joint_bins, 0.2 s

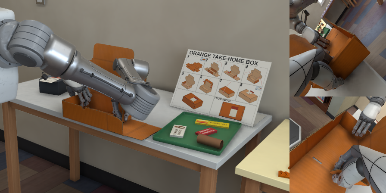R joints 46 37 -46 93 73 -79 -41, 635 -147 786, 4 -22 -98, -2 98 -22, 0, tips 17 42 133, 24 56 131, 6 58 130, -12 123 130. L joints 54 50 -70 104 75 -40 -36, 635 109 791, 29 -1 -96, 3 100 -1, 11, tips 17 -41 135, 26 -68 134, 6 -69 134, -12 -68 128. Torso joints 694. Base. Camera -625 -1091 1394, 79 53 -31, 57 -82 4

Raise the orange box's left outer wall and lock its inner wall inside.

128 128 128 128 128 128 128 0 128 128 128 128 128 128 128 128 128 128 128 128 132 124 124 127 118 117 141 87 127 137 128 128 121 129 128 121 129 128 120 130 128 128 128 128
